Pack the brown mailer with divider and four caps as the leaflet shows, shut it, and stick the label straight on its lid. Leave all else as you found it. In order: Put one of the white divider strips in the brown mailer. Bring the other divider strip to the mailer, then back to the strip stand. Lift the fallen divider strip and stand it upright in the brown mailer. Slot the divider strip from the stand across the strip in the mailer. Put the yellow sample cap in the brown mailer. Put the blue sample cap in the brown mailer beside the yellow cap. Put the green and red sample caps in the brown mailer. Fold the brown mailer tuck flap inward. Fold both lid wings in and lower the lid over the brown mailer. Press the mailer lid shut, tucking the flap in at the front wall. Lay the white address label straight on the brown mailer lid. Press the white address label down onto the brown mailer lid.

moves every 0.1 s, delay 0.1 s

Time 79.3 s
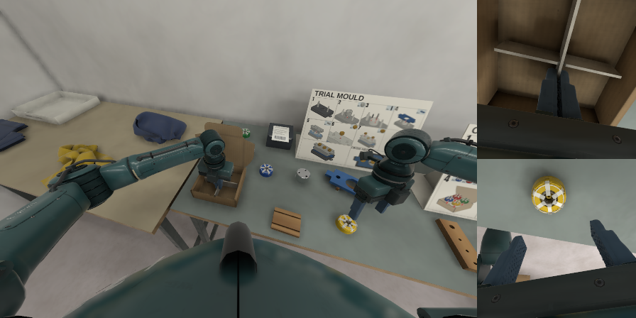C546 R588604303504598479597501523080e631539255 L480625338500600500597500476002e414569301 E500546

R494514504
R490524506
R492519505
R497507502 L501497500
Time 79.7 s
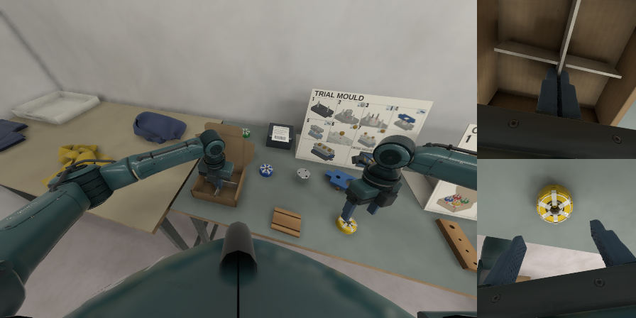C546 R585611305504598479597501523080e630540258 L480625338500600500597500476002e414569300 E500546

L501483500
R500500500501500500500 L500468500
L497463499
L493466497
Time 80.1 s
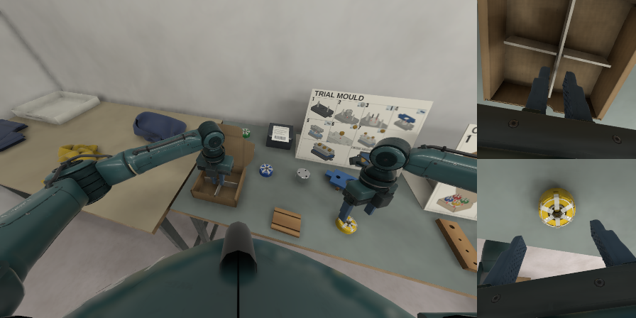C546 R585611305504598480597500523080e629541259 L480616338500600500597500476018e414567302 E500546

L478474491
L462483485
L453489481
L452491480
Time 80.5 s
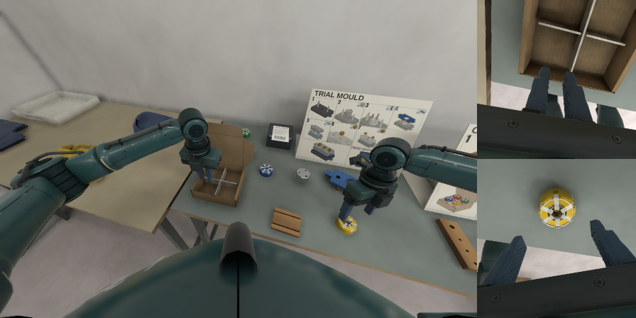C546 R585611305504598480597500523080e630541259 L469606333500600500597500476018e405562299 E500546

L451491480e456487470
L451491480
L451491480
L452491480
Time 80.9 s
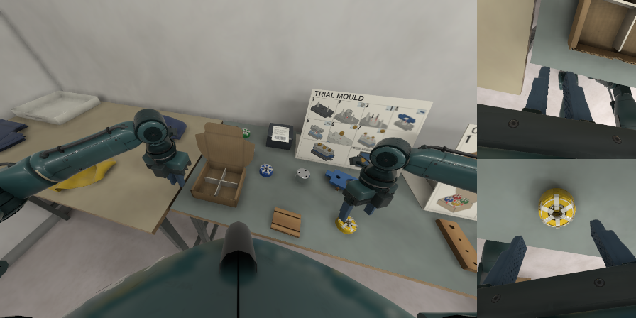C546 R585611305504598480597500523080e629541259 L450602326500600500597500476018e386558286 E500546

L451491480
L455491482
L472494489
L490498496
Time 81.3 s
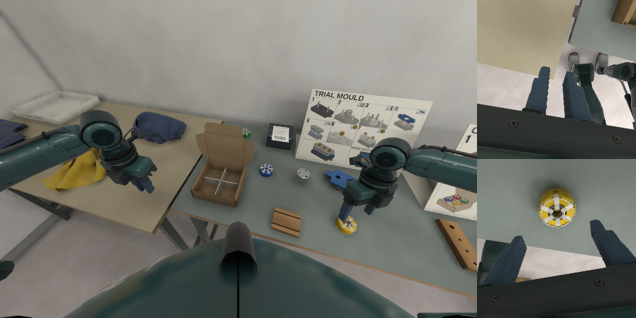C546 R585611305504598480597500523080e630541259 L430599317501600500597499476018e372551269 E500546

hold
hold
R502513501500500499500
R503526502
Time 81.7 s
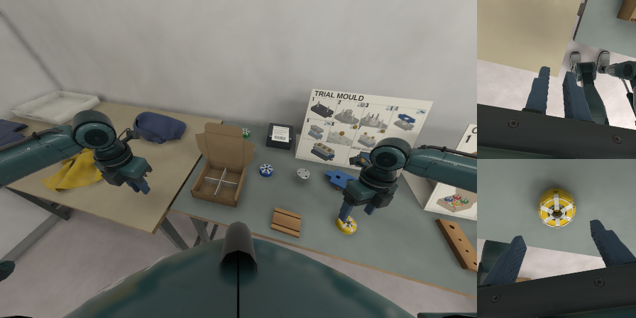C546 R585612305504598480597500523080e629541259 L427598316500600500597499476018e371550267 E500546

R502527501 L500500501
R501520499
R501517497
R501516496
